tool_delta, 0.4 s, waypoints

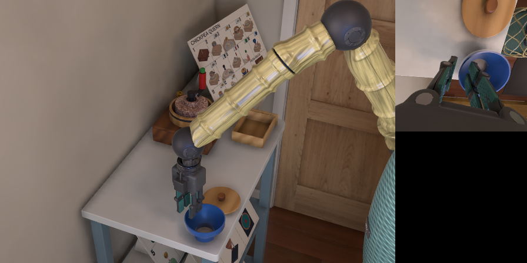R -23 1075 1072, 0 100 0, 82 0 -57, 29. Camera 1158, 0 60 80, 100 0 0

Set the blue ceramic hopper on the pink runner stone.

R499500512
